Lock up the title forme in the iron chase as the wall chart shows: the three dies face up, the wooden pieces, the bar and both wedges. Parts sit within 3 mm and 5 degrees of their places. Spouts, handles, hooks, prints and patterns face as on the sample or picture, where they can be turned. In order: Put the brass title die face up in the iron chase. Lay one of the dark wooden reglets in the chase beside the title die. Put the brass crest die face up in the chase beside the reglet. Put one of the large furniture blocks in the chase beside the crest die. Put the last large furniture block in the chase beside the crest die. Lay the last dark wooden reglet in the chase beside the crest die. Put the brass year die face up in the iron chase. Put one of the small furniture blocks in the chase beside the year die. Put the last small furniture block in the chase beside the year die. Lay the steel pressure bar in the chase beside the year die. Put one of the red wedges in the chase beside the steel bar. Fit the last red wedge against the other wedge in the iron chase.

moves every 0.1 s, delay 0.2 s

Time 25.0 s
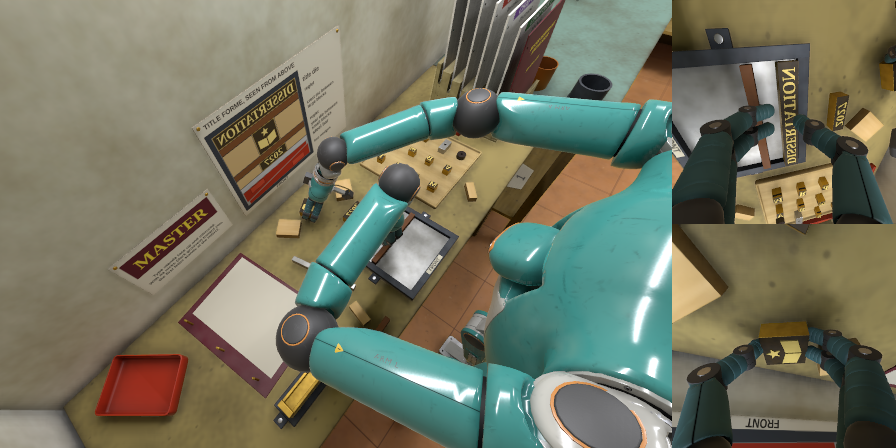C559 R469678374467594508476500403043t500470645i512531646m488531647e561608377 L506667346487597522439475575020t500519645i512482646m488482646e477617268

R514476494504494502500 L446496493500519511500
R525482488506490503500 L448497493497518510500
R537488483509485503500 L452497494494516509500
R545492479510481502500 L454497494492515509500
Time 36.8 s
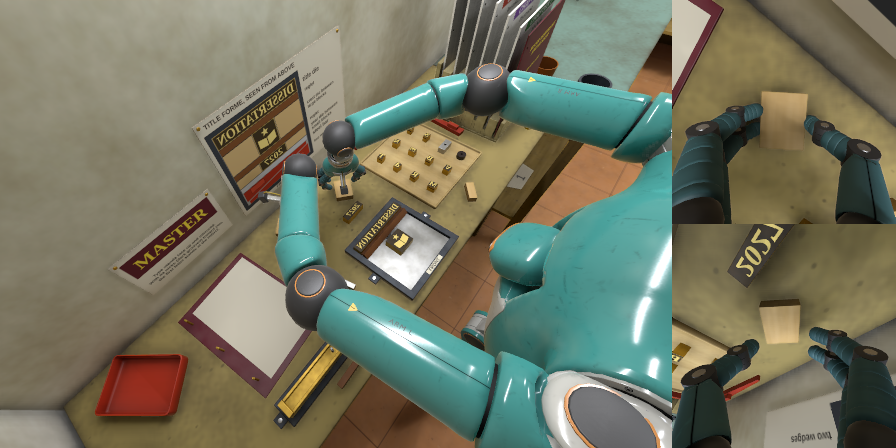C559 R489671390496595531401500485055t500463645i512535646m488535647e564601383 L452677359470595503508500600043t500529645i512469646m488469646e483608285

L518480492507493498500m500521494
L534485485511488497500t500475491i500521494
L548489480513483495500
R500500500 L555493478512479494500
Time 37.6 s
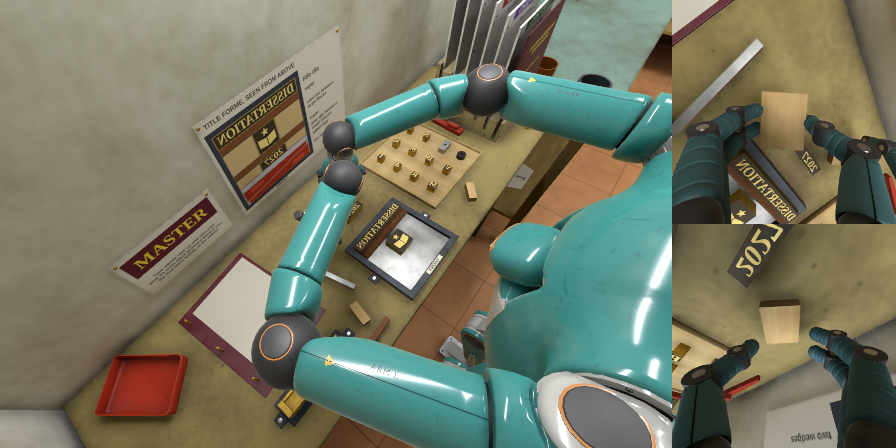C559 R489671390496595531401500485055t500463645i512535646m488535647e564601383 L484665345476596513465479591043t500530645i512469646m488469646e475608267

L556506480490475496500e510496531
L552507483487477498500e512481538
L543507486485480499500e515476539
L531506490488486500500e514480531
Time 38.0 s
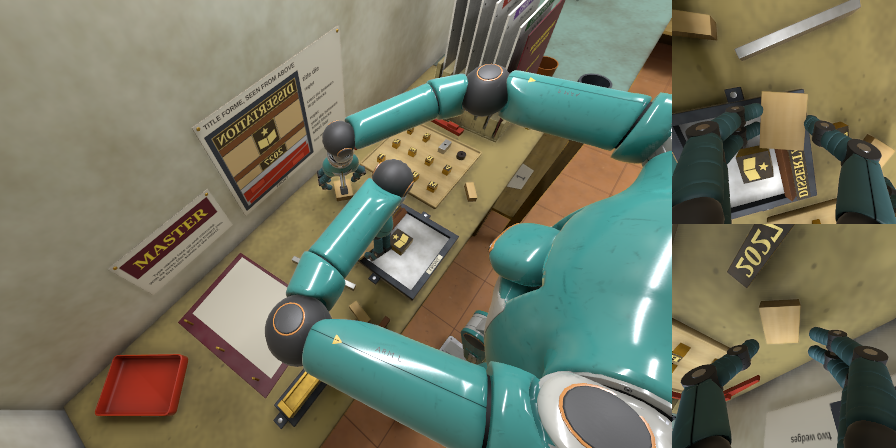C559 R489671390496595531401500485055t500463645i512535646m488535647e564601384 L511668335480597489432494573043t500530645i512469646m488469646e479607278

L519505494492491500500e510486520
L508502497496495500500e505493510
L502500499
hold
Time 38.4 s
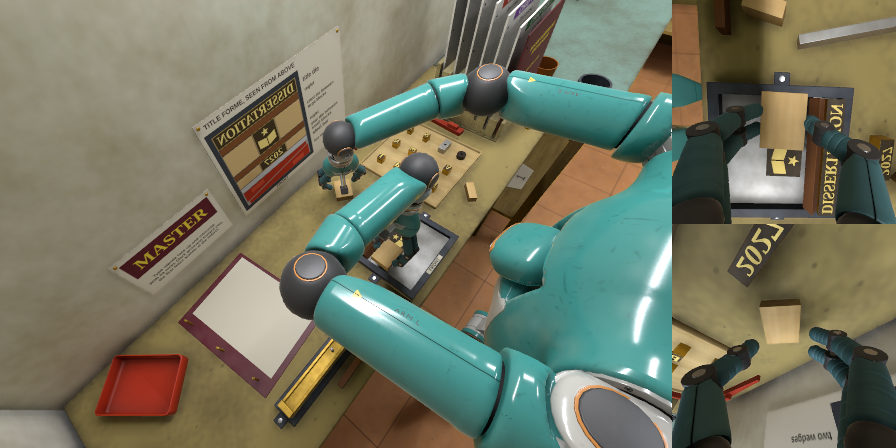C559 R489671390496595531401500485055t500463645i512535646m488535647e564601383 L518669332481595477423501564043t500530645i512469646m488469646e484600287

hold
hold
R500502501t500497500i500503500m500503499 L499506501499500499500
R501504501 L498512502498499499500
R501507501 L499513502498499499500
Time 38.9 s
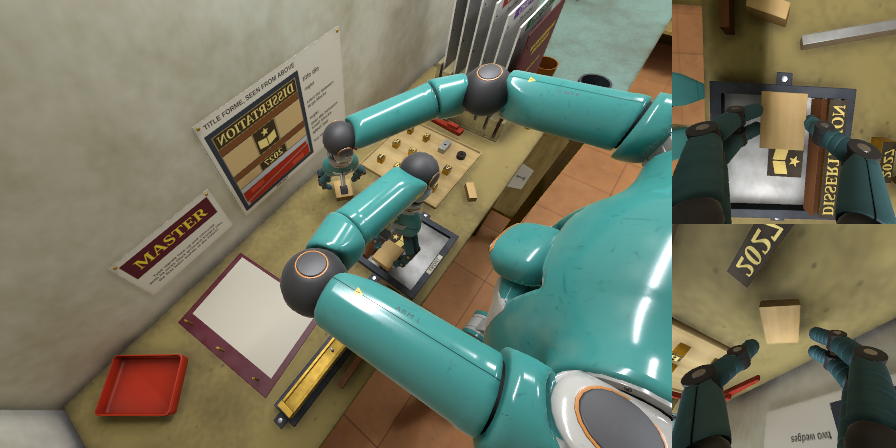C559 R489671390496595531401500485056t500463645i512536646m488536647e564601383 L518670332482595476423502564043t500530645i512469646m488469646e484601288

R501509501m500501500 L501509502
R501512501 L502504503
R501514500 L502502503
R500514500 L501503502
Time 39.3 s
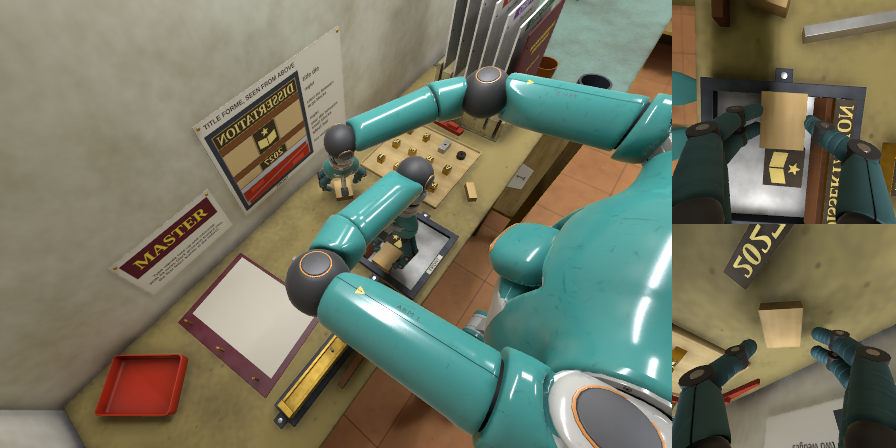C559 R490675390496595531401500485060t500461645i512538646m488538646e564603383 L518675333483595474423504564043t500530645i512469646m488469646e485604289

R500512500 L501506501
R500508500 L500508500
R500505500 L500508499
R500503500
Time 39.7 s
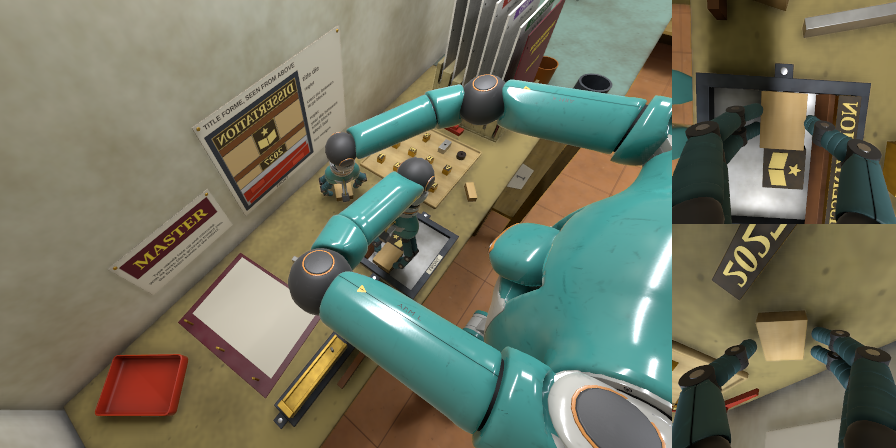C559 R490680390496595531401500485060t500461645i512538646m488538646e564606382 L518677334483595474423503564043t500530645i512469646m488469646e486605289

hold
L500500500
hold
Rt500504500i500496500m500496500 Lt500481494i500516496m500516496
Rt500511500i500489500m500489500 Lt500494499i500505499m500505499
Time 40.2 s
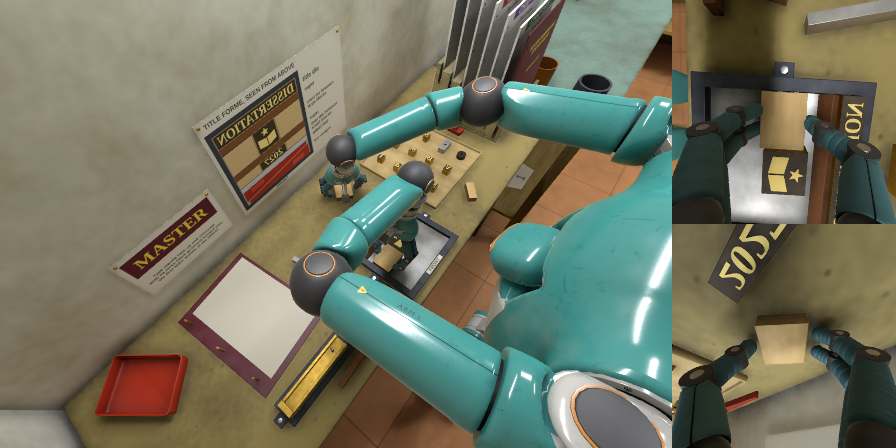C559 R490680390495595531401500485060t500461645i512538646m488538646e564606382 L518678333483595474423503564043t500530645i512469646m488469646e486606289

Rt500509499i500493500m500494500 Lt500501500i500499500m500499500
Rt500520495i500484497m500485497 Lt500502500i500498500m500498500
Rt500530488i500476493m500476493 Lt500503500i500497500m500497500
Rt500532487i500473492m500473492 Li500497500m500497500
Rm500473492
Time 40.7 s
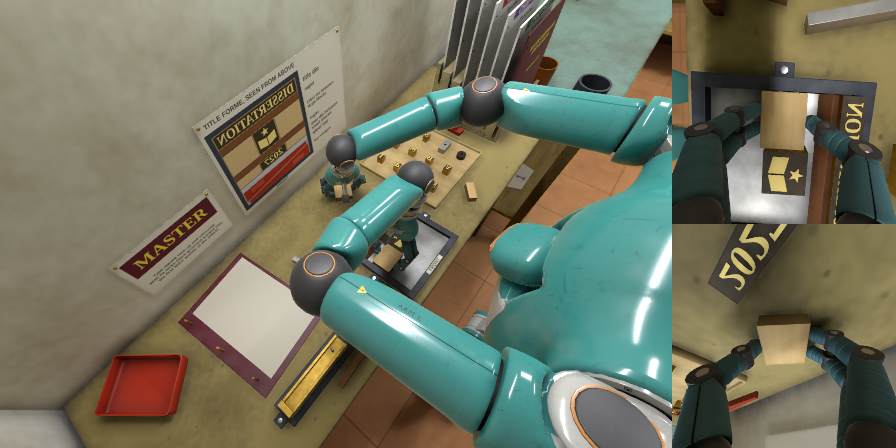C559 R490680390495595531401500485045t500470645i512532646m488531646e564606382 L518678333483595474423503564048t500532645i512467646m488467646e486606289

Rt500530489 Lt500502500i500499500m500499500
R500499500t500529489i500475493m500475492 Lt500503500
R500495500m500475493 L500497500m500501500
R500490500t500528490i500476494m500476493 L499492500
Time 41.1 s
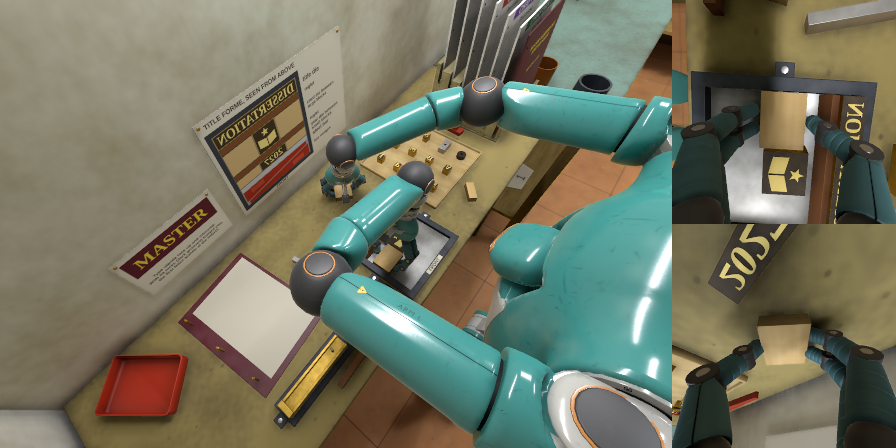C559 R490680390496595531401500485043t500470644i512531646m488531646e564606382 L518678333483595474423503564051t500533645i512465646m488465646e486606289

R499484500e500487503 L499487500
R500481499499499500500e501485505 L499484500m500500501
R505479497499494500500e508486511 L497483496502500500500
R511481494499487500500e515487519 L493485491505500500500m500499500
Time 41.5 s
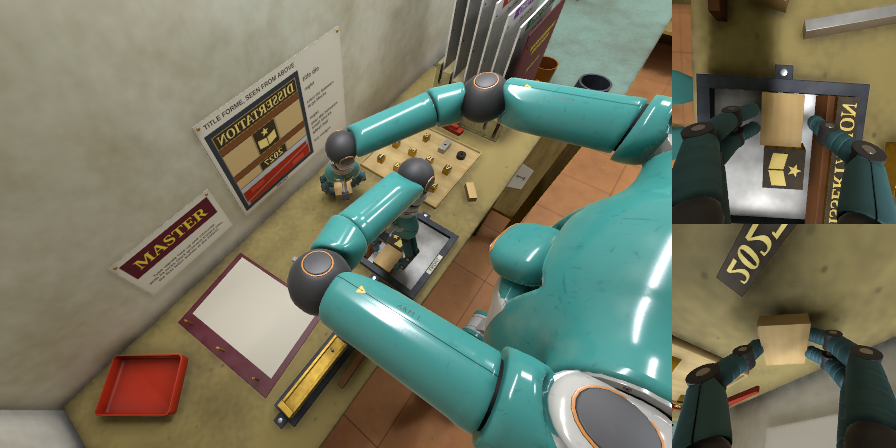C559 R489675390495595531401500485043t500470644i512531646m488531646e564602384 L518674333483595474423503564053t500535645i512465646m488465646e485603289

R519487488499475501500t500527491i500477494m500477494e525487528 L486490483509501500500t500501501
R526494483499465500500 L481495476512501499500
R530495481500461500500 L479496472513500498500
R531498479500459499500 L481499469512500497500
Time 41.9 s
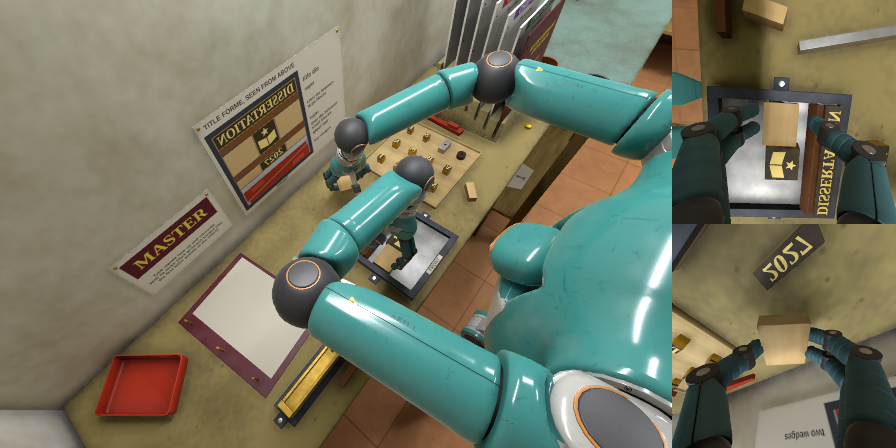C559 R495669386487595527409499458043t500470644i512531646m488531646e574597395 L513669328483597484423497564054t500536645i512465646m488465647e477599276

R532500479501458499500t500526491i500478494m500478494 L483500468511501496500
R531500479501458499500e528492518 L486500467511501495500
R531501480501459498500i500479494 L489501466509500494500
R531501480501459498500t500525492m500479494 L492502465508500494500
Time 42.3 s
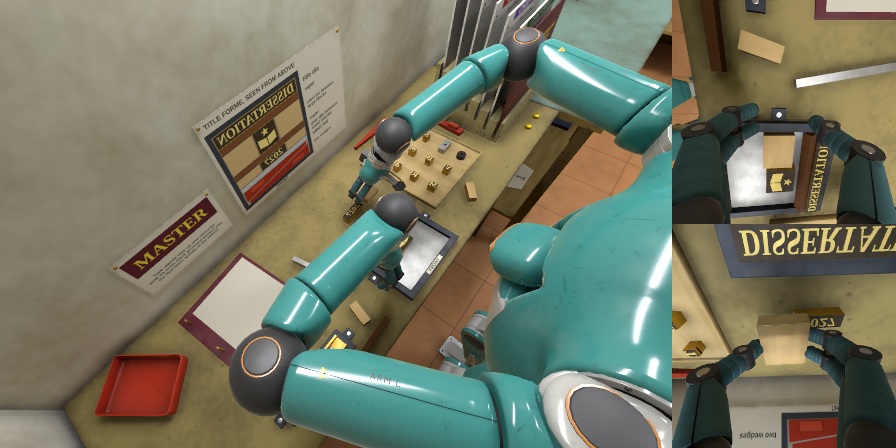C559 R508667377473595516450501413043t500470644i512531646m488530646e588594404 L505668316488599502423489563054t500536646i512465646m488464646e470598250

R530502480501459498500 L495503465507500493500
R530503480501458499500 L498504464505500492500
R529503480500458499500 L502504464503500491500
R529503481499459499500e517496506 L504504466502500491500
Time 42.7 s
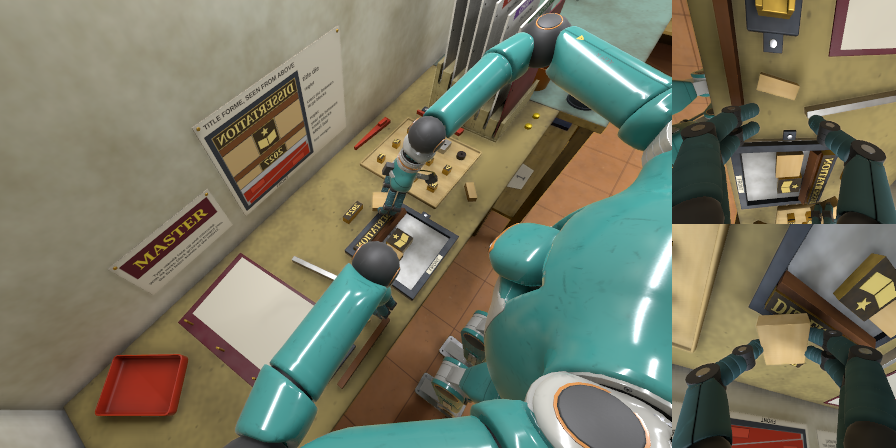C559 R521668367471596500510503401043t500470644i512531646m488530646e598592409 L502669301498599514422489562054t500536646i512465646m488464646e472595224

R526504483498463499500e514497505 L506504470501500491500
R522504486497468500500e511500504 L506504474500501492500
R515504490497476500500 L505504482500501494500
R509501494498486500500 L503502489500500497500
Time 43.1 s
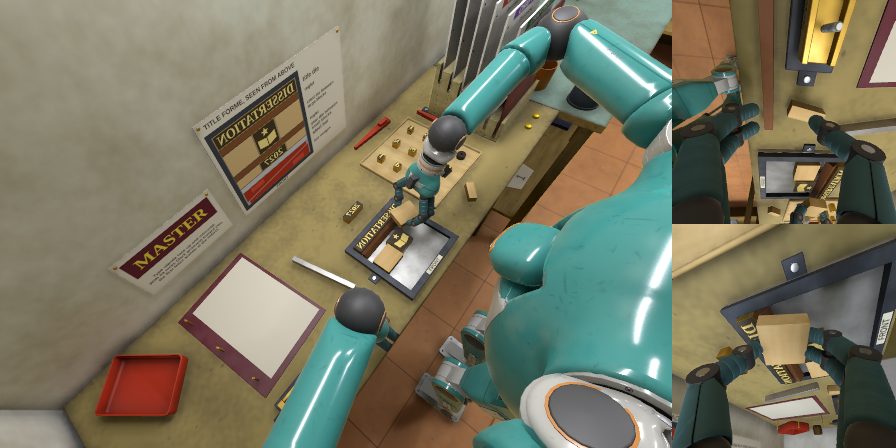C559 R533670359476596483563501422044t500470644i512531646m488530646e605592411 L504670287510598517421498562054t500536646i512465646m488464646e478590208

R504500497499493500500
L501500499
hold
hold
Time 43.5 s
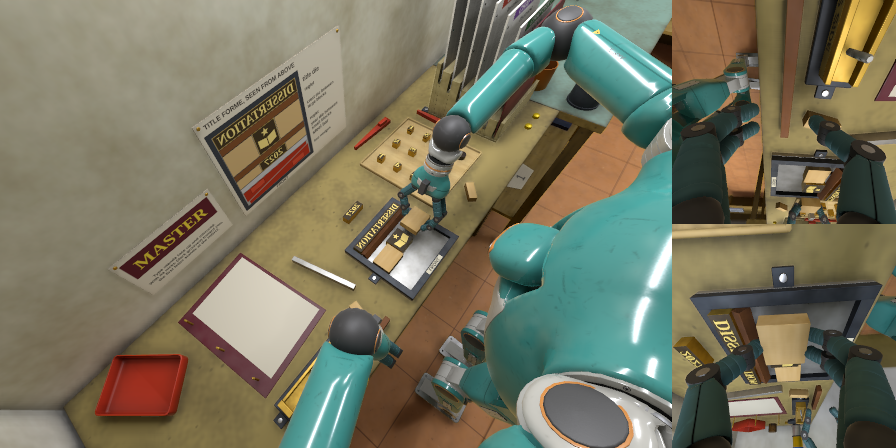C559 R536670356480595476576500436044t500470644i512530646m488530646e606592412 L505671283514598517422501562054t500536646i512465646m488464646e480588205

hold
R500505501500499499500 Lt500491500i500508500m500508500
R500511502 L499501500t500488500i500512500m500512500
R499512501500499499500 L499502500t500488500i500512500m500512500
R498509500 L500502501t500494500i500505500m500506500
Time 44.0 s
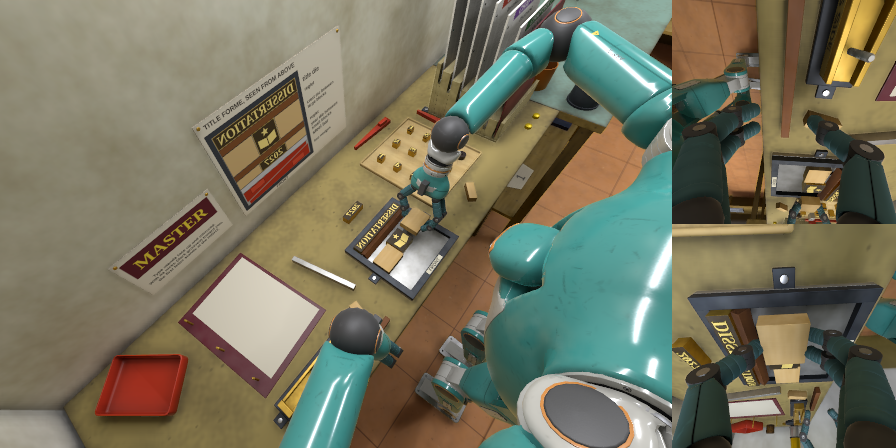C559 R536673356481595476577499436044t500470644i512530646m488530646e605594411 L505671283514598517422501562038t500528646i512473646m488472647e480588205

R498505498 L500502501t500495500i500505500m500505500
R499503498 L500503501t500496499i500502500m500502500
R499503499 L500503501t500490497i500507498m500507498
R500506500 L500503501t500497499i500502500m500502500
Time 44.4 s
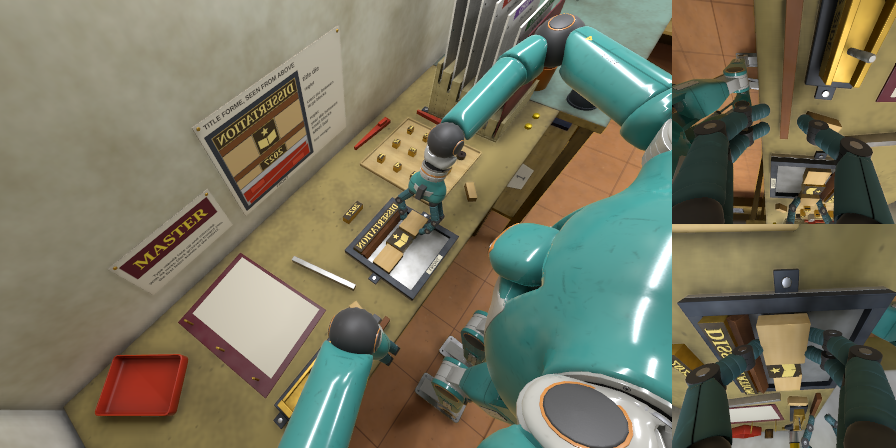C559 R535675356482595476577499437044t500470644i512530646m488530646e604595411 L505672283514598517422501562027t500522646i512478646m488478647e479589205

R500507500 L500504501t500493498i500505499m500505499
R500507500 L500505500t500504501i500499501m500499501
R500505500 L500508500
L500512500
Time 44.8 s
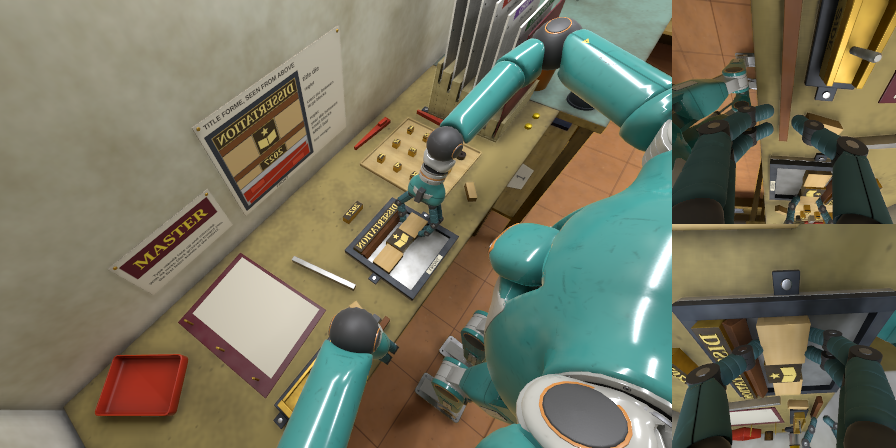C559 R535678356482595476577499437044t500470644i512530646m488530646e604597411 L505674283514598517422501562017t500516644i512482646m488482646e479591206

L500512500
L500511500t500501501e498503503
L500508500
L500505500
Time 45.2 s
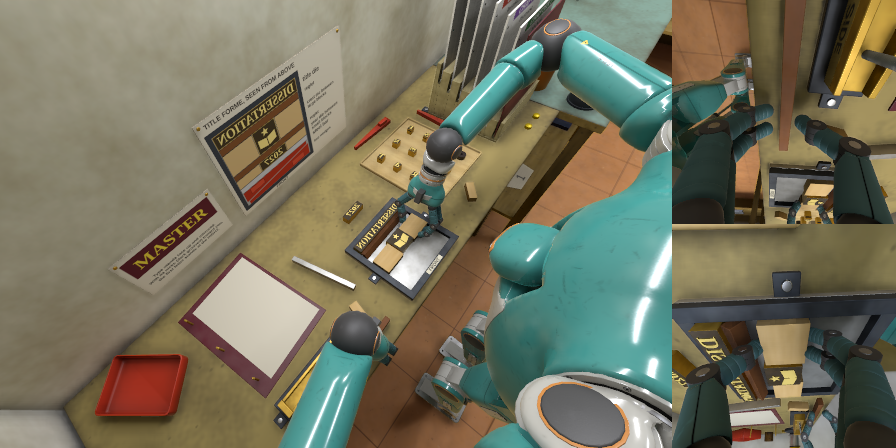C559 R535678356482595476577499437043t500470645i512530646m488530646e604597411 L505679283514598517422501562023t500521645i512480646m488480646e478593207

hold
hold
hold
Rt500513497i500489498m500489498 Lt500494500i500505500m500505500
Rt500499500i500499500m500499500
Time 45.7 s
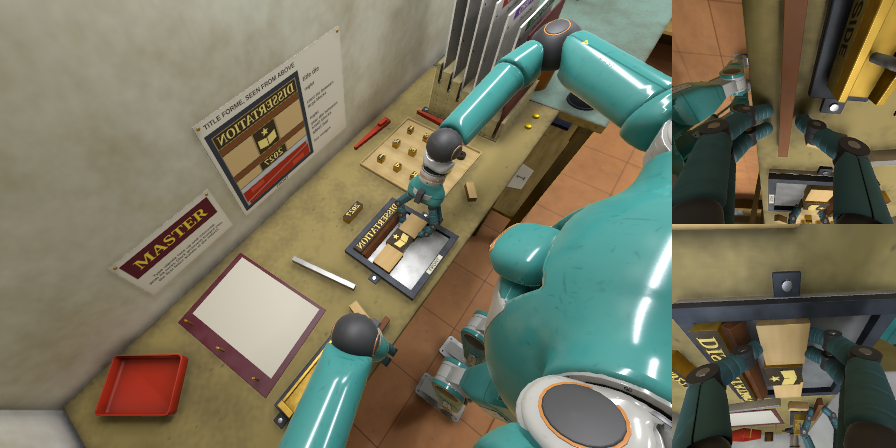C559 R535678356482595476577499437043t500470645i512530646m488530646e604597411 L505680283514598517422501562024t500521646i512480646m488480646e478594208

Rt500499500i500501500m500501500 Lt500494500m500505500
Rt500498500i500503500m500503500 Lt500494500i500505500m500505500
Rt500498500i500504500m500503500 Lt500494500i500505500m500505500
Ri500503500 Lt500499500i500505500m500502500
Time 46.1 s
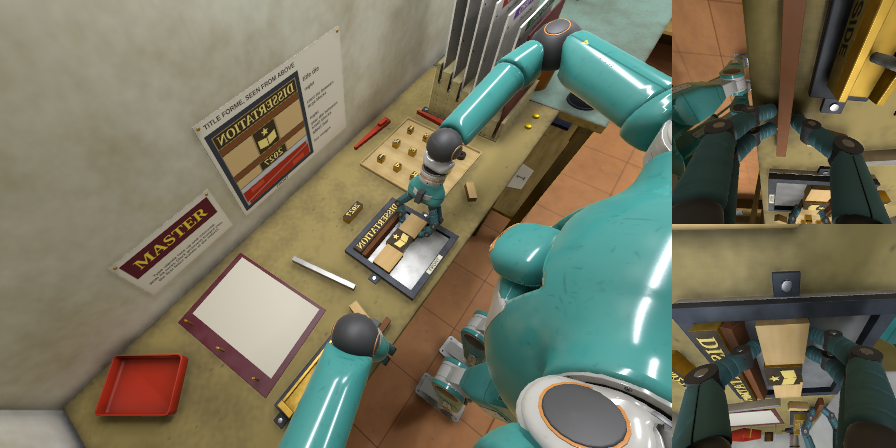C559 R535678356482595476577499437048t500467645i512532646m488532646e604597411 L505680283514598517422501562012t500515646i512485646m488485647e478594207

Rt500498500 Lt500493497i500505498m500505498
Rt500497500i500502500m500501500 Lt500480489i500514493m500515493
Lt500470481i500522488m500523488
Lt500468480i500524488m500524488
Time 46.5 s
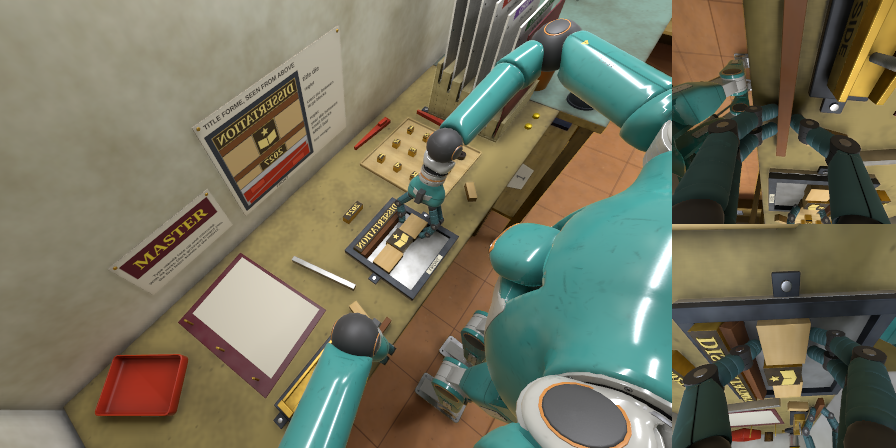C559 R536678356482595476577499437050t500467645i512534646m488534646e604597411 L505680283514598517422501562008t500513646i512487646m488487646e478593207

R500498501t500497500i500502501 L500498500i500524488m500524488
R500495501i500502501 L500493500t500470482m500525488
R499489501t500497500i500501500 L499487500
R499485500i500499500 L499482500
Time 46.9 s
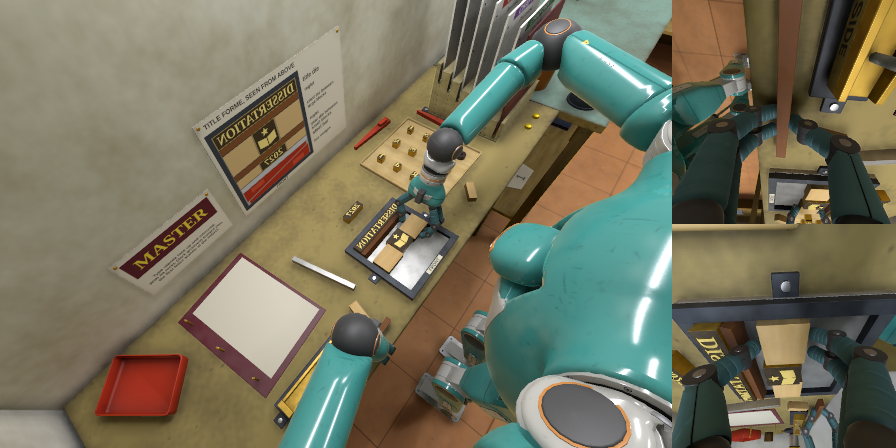C559 R536677356482595476577499437052t500465644i512536647m488534646e604597411 L505679283514598517422501562007t500511645i512487646m488487646e478593207

R497483500501500500500t500500501 L499479505501500501500
R493483502503500501500 L497480513502500503500
R485485504504500502500m500501500 L494484525503500505500
R475489507506500502500e481490493 L493489541504500507500
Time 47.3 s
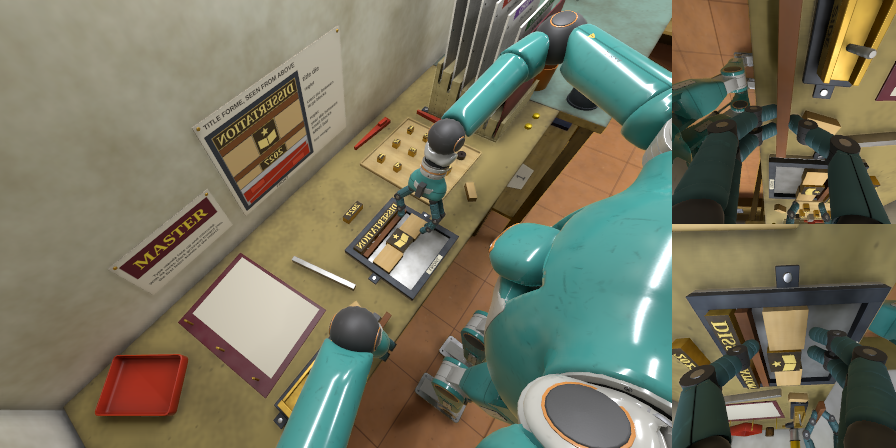C559 R534670356481596478577501436054t500464645i512535646m488534646e604593411 L504670286512598518422498562007t500511645i512487646m488487646e479589207

R468494510507501501500e475492490 L494494552504499509500
R466497511507501500500t500499500 L498497556504499509500
R465498511506500500500 L506497556503500507500e487515561
R465500510505500499500 L517498554501500505500e492513566
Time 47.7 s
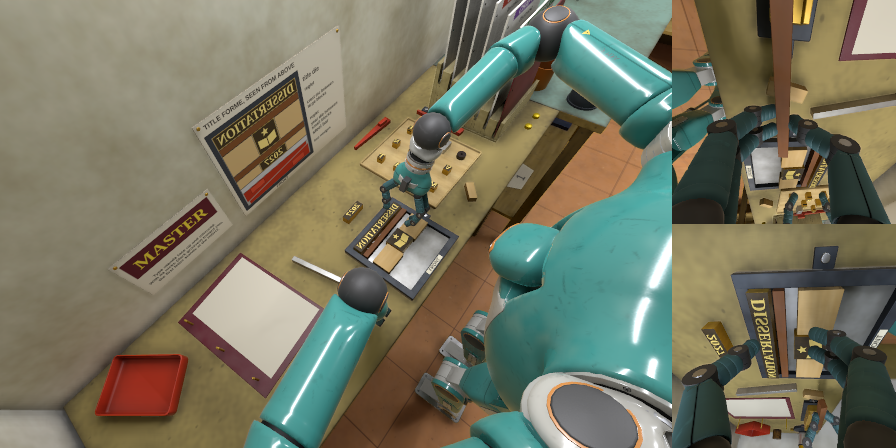C559 R522667361480597487577507436053t500464645i512535647m488535646e594590407 L502667306501597524422486561007t500511645i512487646m488487646e472596226

R465500511504500497500 L526499550499501502500e498513568
R465502511502500495500 L534501544496501499500e504512566
R466504510501499495500 L541503537494501496500e509511563
R469503510500499495500 L547502531493501494500e514509558
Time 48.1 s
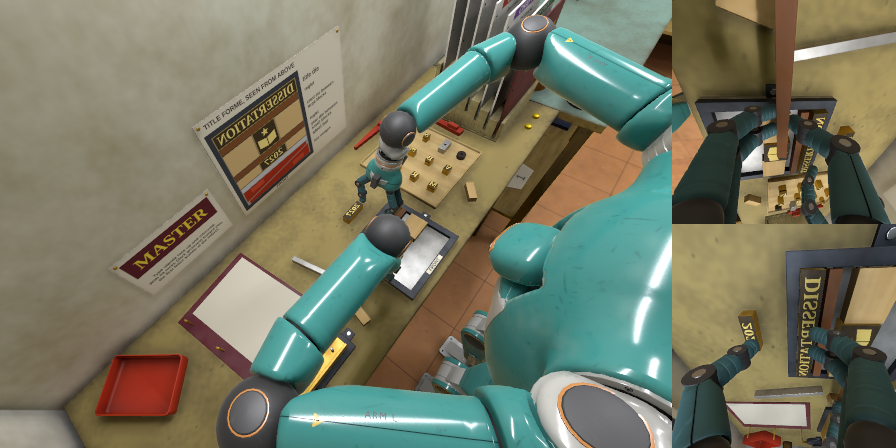C559 R507668366485599492577506437054t500464645i512535647m488535646e582591400 L513667328498598521423485562007t500511645i512487646m488487646e471601255

R477504508500500495500 L548504522492501492500e516510550
R485502505500500497500 L544503516493502492500
R492501503 L536503511494501493500t500471482i500525487
R497500501500500500500 L524501507496501495500
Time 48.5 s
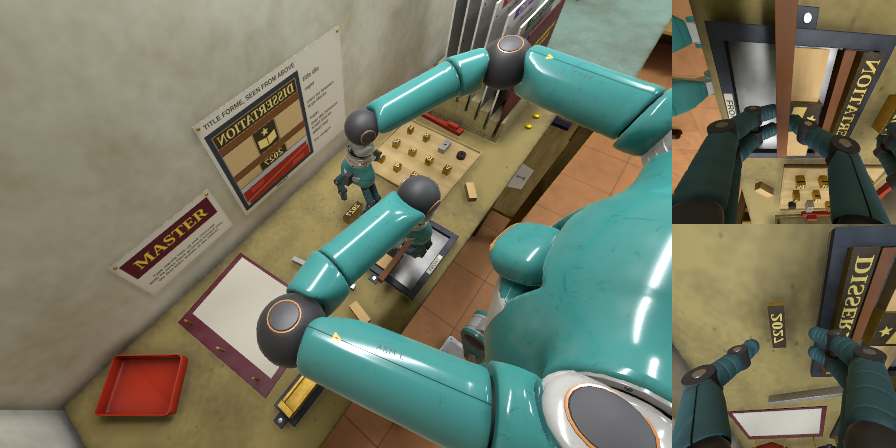C559 R497669369492599491578501438054t500464645i512535647m488535646e572594393 L534668337509599510424500565007t500511645i512487646m488487646e478605277

L513501503
hold
hold
hold
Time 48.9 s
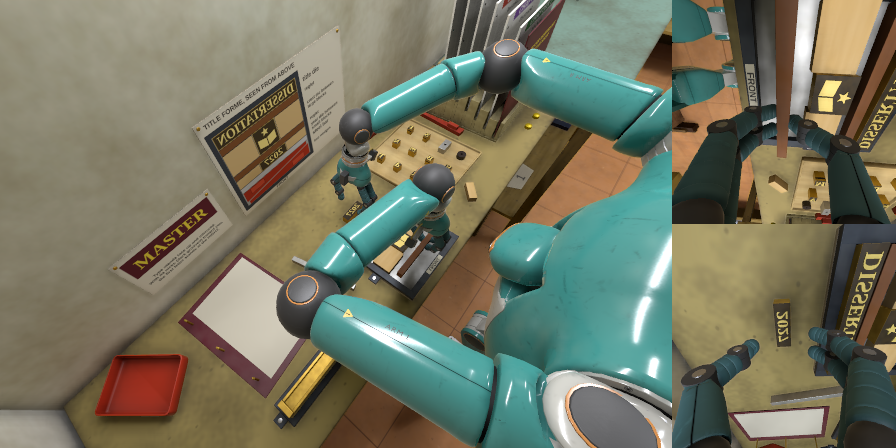C559 R496669370492599491578500438054t500464645i512535647m488535646e571595392 L541669339513599506424506565007t500511645i512487646m488487646e481607282

hold
hold
R500501501t500508500i500492500m500492500 L501508499500500499500
Rt500503500i500498500m500498500 L503517498500501498500
R500502501t500514497i500489498m500489498 L503518499
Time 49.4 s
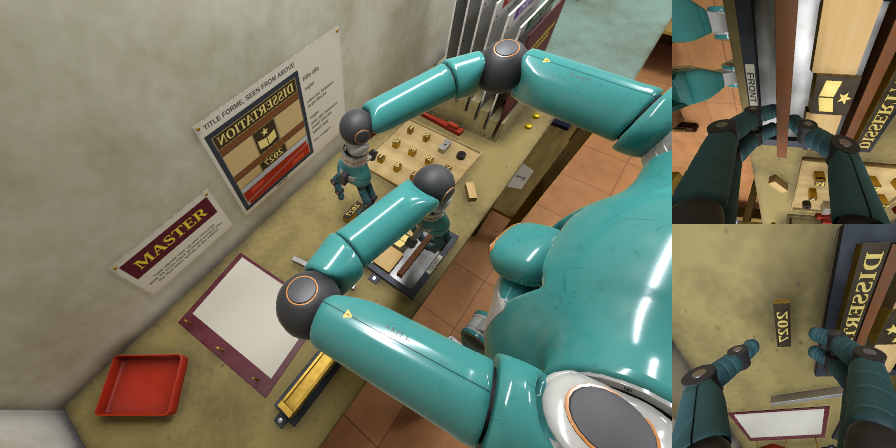C559 R496669370492599491578501438054t500464645i512535647m488535646e572595392 L541669339513599506424506565007t500511645i512487646m488487646e481608281

R501502501t500505500i500495500m500495500 L501513500
R501504501 L501508501
R501505501t500500501m500500501 L502504502
R501505501t500513497i500490498m500490498 L502501503
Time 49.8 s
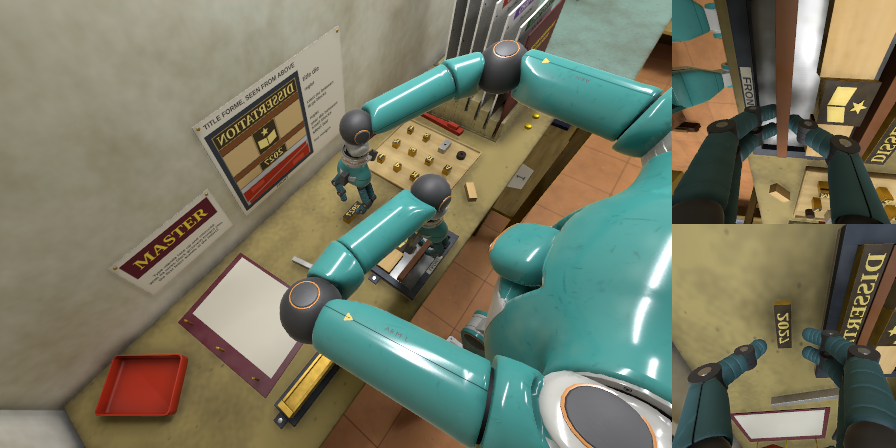C559 R496670370492599491578501438035t500474644i512526646m488526646e572595392 L541676339515599506425507566007t500511645i512487646m488487646e482612281

R500505501t500501500i500498500m500498500 L502500502
R500510501t500506499i500494499m500494499 L501502501503500498500
R500514500t500495502i500503501m500503501 L500504499505500496500
R500514500t500496501 L499505498505500496500
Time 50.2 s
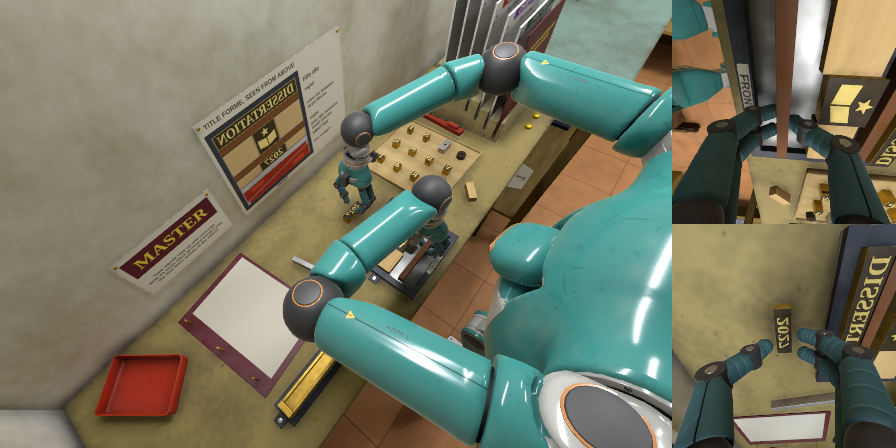C559 R496672371492599491578500438026t500479644i512521646m488522646e572597392 L543676340515599507425507566007t500511645i512487646m488487646e482613281

R500511500 L499504499503500497500
R500509500 L499503500502499498500
R500506500 L500501500
L500501499500500500500
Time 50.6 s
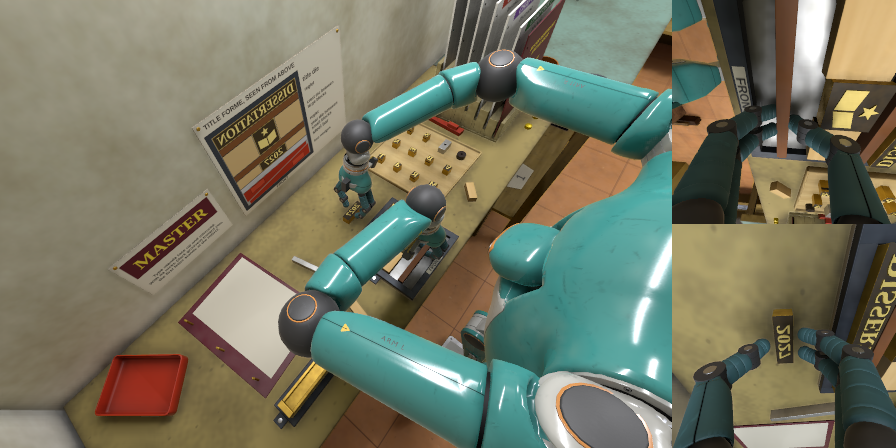C559 R497678371492599491578500438032t500475645i512523646m488524646e571600392 L542678339520597512425507566007t500511645i512487646m488487646e480615276

hold
hold
Rt500508500i500492500m500492500 Lt500485493i500513494m500513494
Rt500503500i500498500m500498500 Lt500499500i500501500m500501500
Rt500513496i500490497m500490497 Lt500501500i500499500m500499500
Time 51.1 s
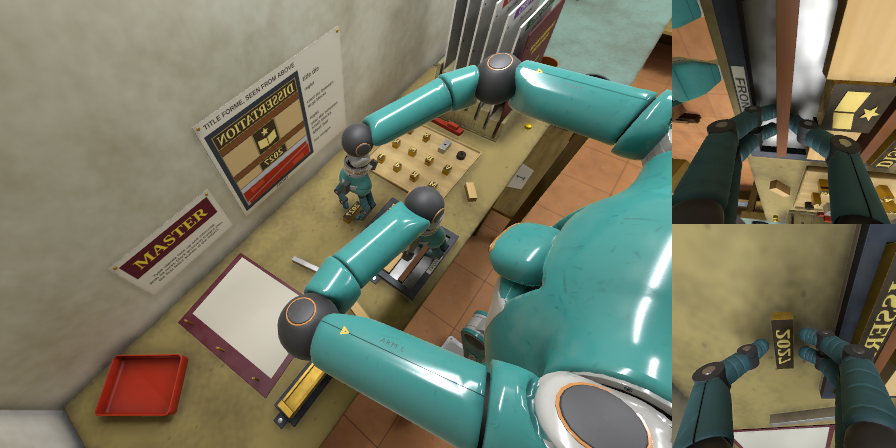C559 R497679371492599491578500438032t500475645i512524646m488524646e571601392 L542678339521597513425507566007t500511645i512487646m488487646e480615276

Rt500505500i500495500m500495500 Lt500502500i500497500m500497500
Rt500500501m500497501 Lt500502500i500497500m500497500
Rt500506498i500496499m500497499
Rt500519491i500487494m500487494 Lt500502499m500499500
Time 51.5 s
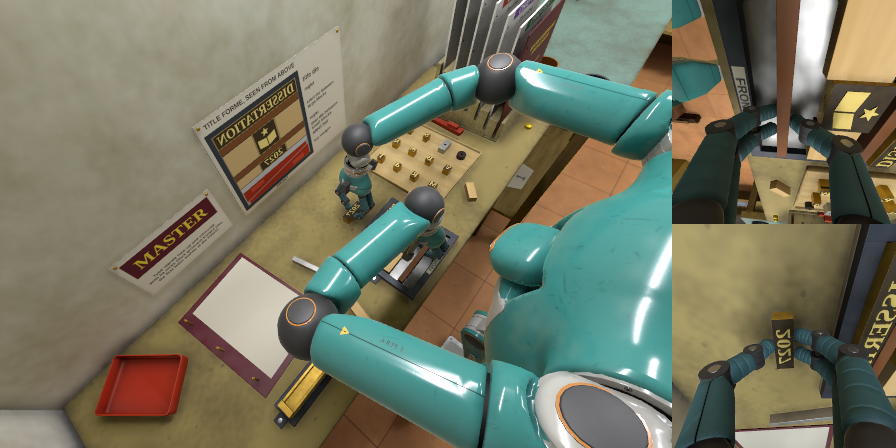C559 R497679371492599491578501438019t500482645i512517646m488517646e571601392 L542678339521597513425507566012t500514645i512485646m488485647e480615276

Rt500530483i500479490m500479490 Li500498500
R500498499i500478490 L500499500
R500493499t500530484i500477490m500478491 L500495500
R500486500t500529484m500478490 L500489500t500500501i500499501
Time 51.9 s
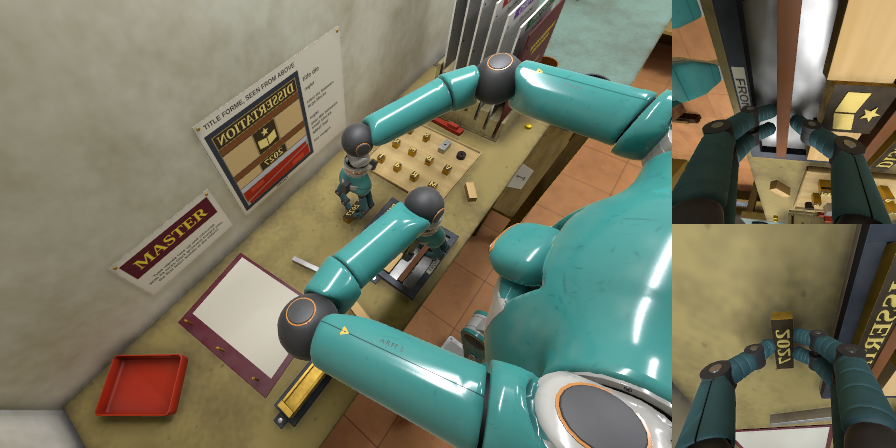C559 R497679371492599491578500438015t500484644i512516646m488516645e571601392 L542678339521597513425507566015t500516644i512484646m488483647e480615276

R500480500m500477490 L500484500t500501501
R504478497500501501500t500528485i500476489e504484505 L496482499501497501500
R510479493501501503500e510481510 L488482497502493503500t500502500m500499500
R519483485503501506500e517481515 L477486492503485505500t500501500
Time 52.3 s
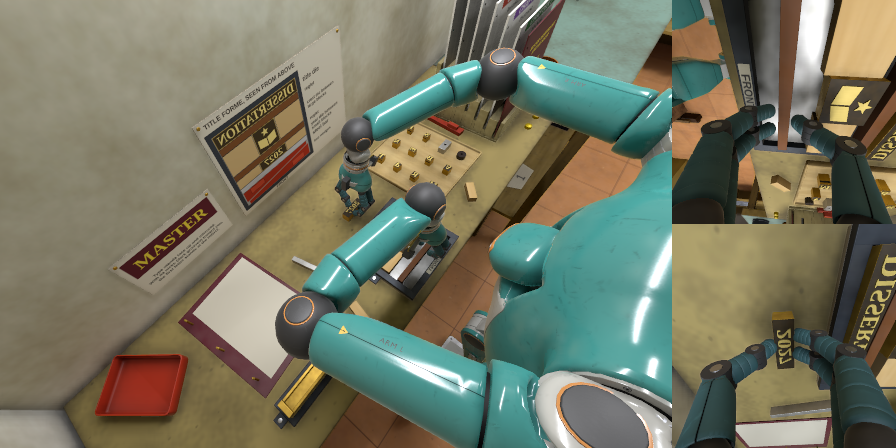C559 R497673370492599491578501438015t500484644i512516646m488517646e573596393 L542673339520597513425507566016t500517645i512483646m488483647e479612276

R531489476504501509500e523482518 L465490485505475507500
R539493469504501509500e522484517 L457495478506469507500
R542497466503501507500e517488512 L456498472506466506500
R542500465501501504500e510493507 L458501468505465503500
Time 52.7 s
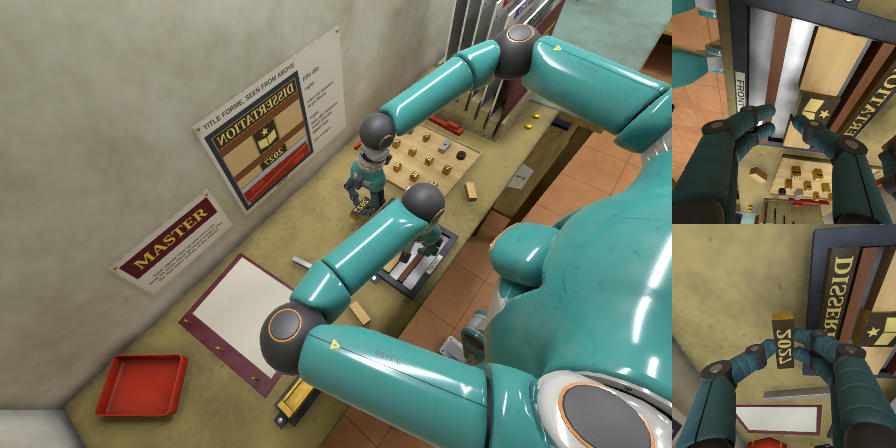C559 R506666363481598497576512437015t500484644i512516646m488516646e581588400 L529668335507597523409497542018t500518645i512483647m488483647e474608264

R541499466e505495502 L460500464504464500500
R541503467499500497500e500500499 L466504459502465497500
R541503467497500494500e496501497 L470504456501465495500
R538504469496500491500 L476505456499468494500
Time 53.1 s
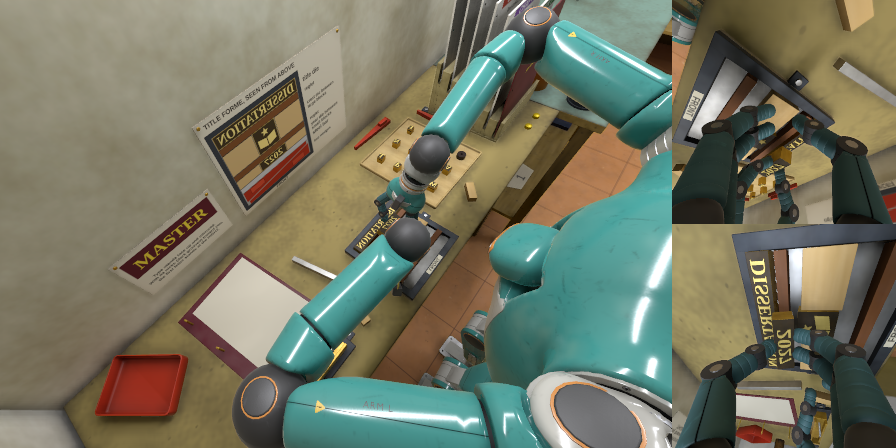C559 R523666347476597499575518436015t500484644i512516646m488517646e584586401 L511668321491596528401493491018t500518645i512483647m488483647e471607242

R534505472496500490500 L482506459497473493500e506490461
R525503479496500491500 L487504468496479494500
R517502486497500494500 L492503479497486496500
R509501493498500496500 L496503489498493498500
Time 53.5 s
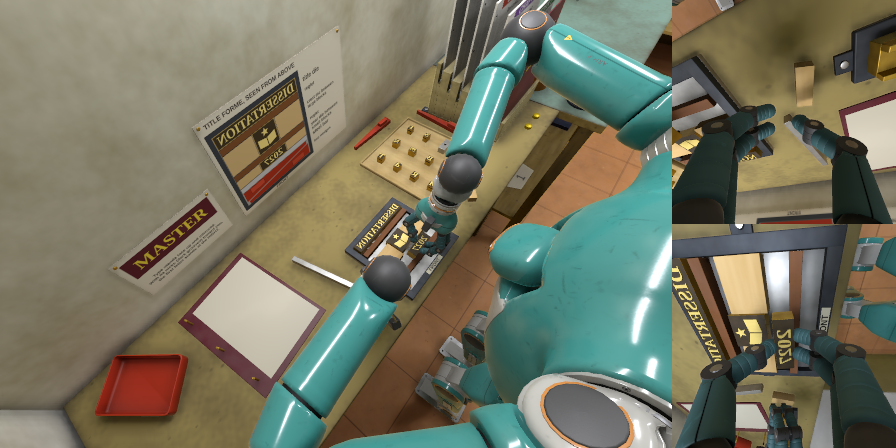C559 R539668334487599494576506435015t500484644i512516646m488517646e581588400 L501670303488597521414501449018t500518645i512483647m488483647e473603224

R503500497 L499501496
hold
hold
hold
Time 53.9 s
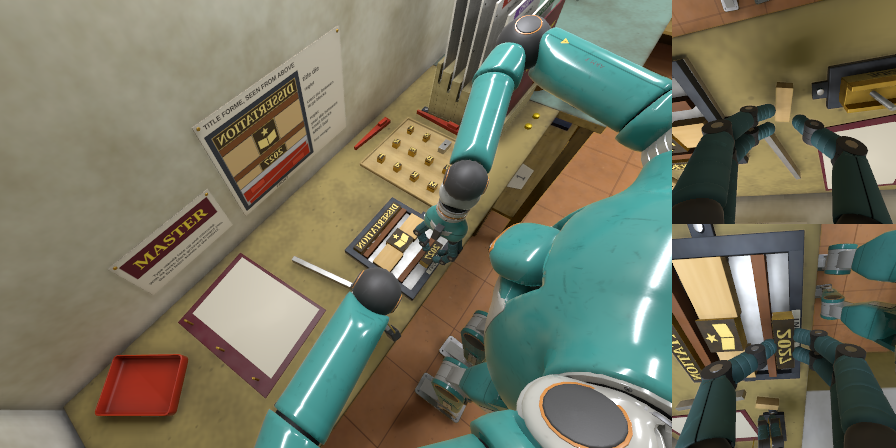C559 R542669331492599491576500435015t500484644i512516646m488517646e581588399 L499671298489598517420502441018t500518645i512483647m488483647e473602222

hold
R498504500499500499500 Lt500508500i500493500m500493500
R497509500499500498500
R498510500 L500501500
R499508501 L500501500
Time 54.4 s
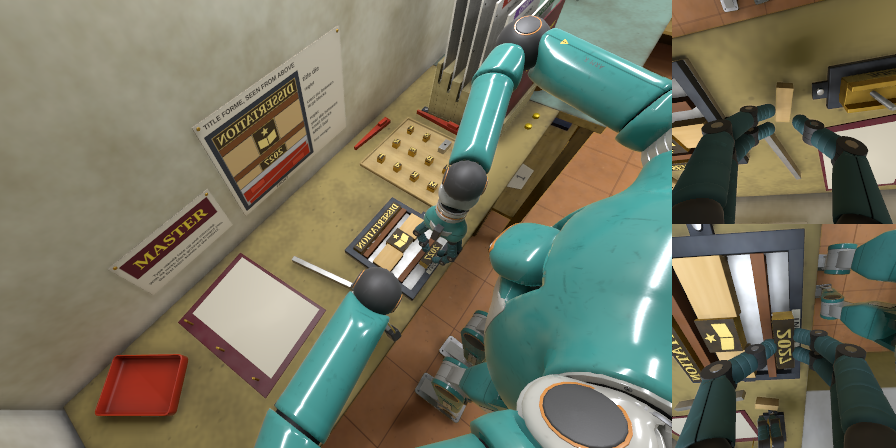C559 R542670331493599490576499435015t500484644i512516646m488517646e580590399 L499671298489598517419502441024t500521645i512480647m488480647e473603222

R499505501 L500502501
R498502501 L500502501
R497502502 L500502501500501500500
R496502503 L500502500
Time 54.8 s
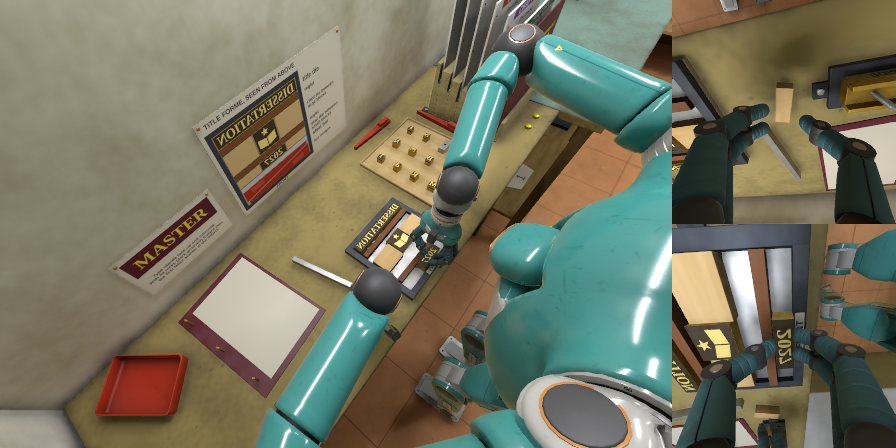C559 R541674331494599490576498435015t500484644i512516646m488517646e580592399 L499671299489598517419502441033t500526645i512476647m488476647e473603222

R493501506 L501503500
R489500509500501501500 L501503500
R488500510504501505500 L500503501500501501500
R489499510508500510500 L500504501
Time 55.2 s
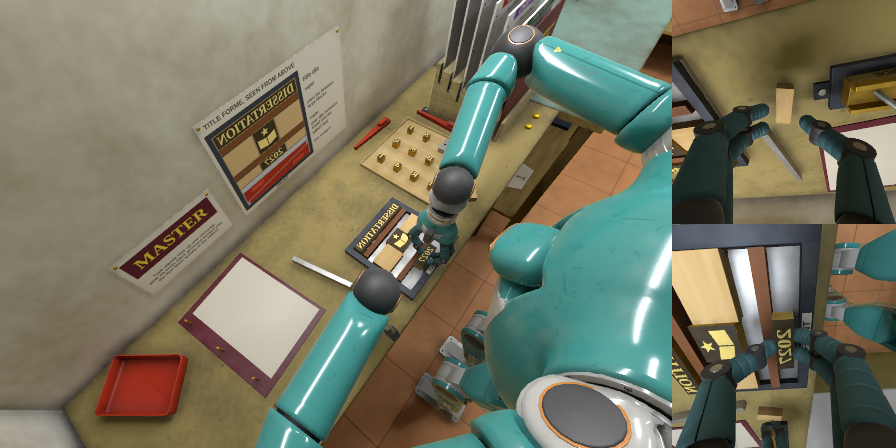C559 R538675334494599490576498435015t500484644i512516646m488517646e580592399 L499673299489598517419502442033t500526645i512476647m488476647e473604222

R492500507512499514500 L500508500
R495500504513500516500 L500512499
R496500503510500512500 L500512500
R496501503506500508500 L500511500
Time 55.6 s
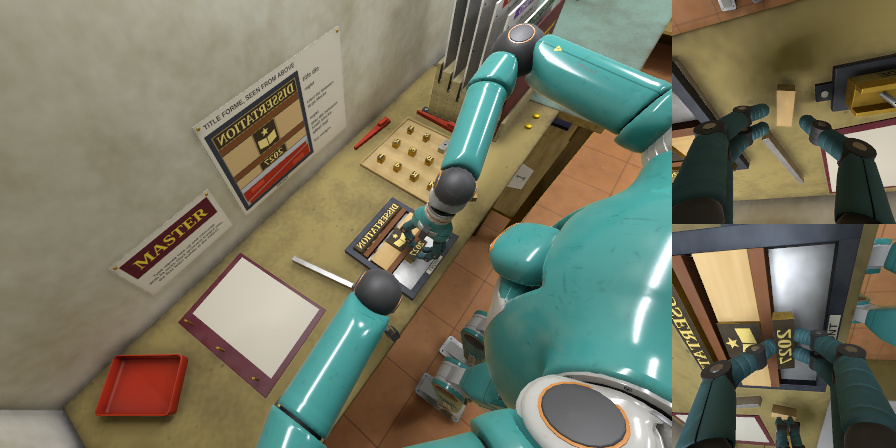C559 R534675337479598503575518437015t500484644i512517646m488517646e578592397 L499675299489598517418501442033t500526645i512476647m488476647e473606223

R498502501 L500508500
R500503500 L500505500
hold
hold
